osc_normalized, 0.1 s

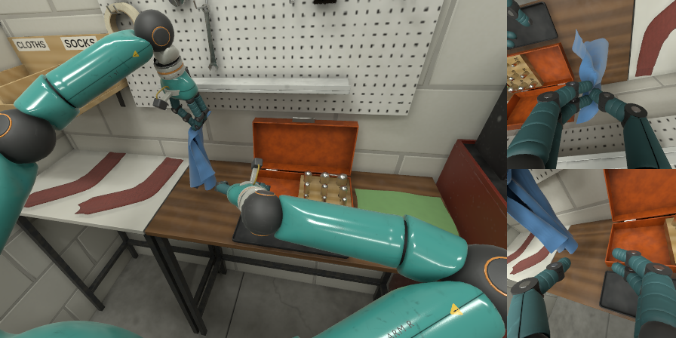R 519 -134 165, 79 38 -48, 24 -91 -33, 60, tips 0 -39 146, 12 38 147, -12 38 147. L 620 -2 291, 26 -4 -96, 29 95 4, 0, tips 0 6 143, 12 -6 145, -12 -6 145. Base. Camera 45 -280 596, 78 18 -61, 17 -98 -7

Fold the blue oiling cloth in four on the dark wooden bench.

[0.005, 0.028, -0.001, -0.030, -0.059, 0.091, 0.05, 0.000, 0.000, 0.000, 0.000, 0.000, 0.000, 0.000, 0.000, 0.000, 0.003, -0.010, 0.003, -0.025, 0.003, 0.074, 1.00, 0.000, 0.000, 0.000, 0.000, 0.000, 0.000, 0.000, 0.000, 0.000, 0.000, 0.000, 0.000]
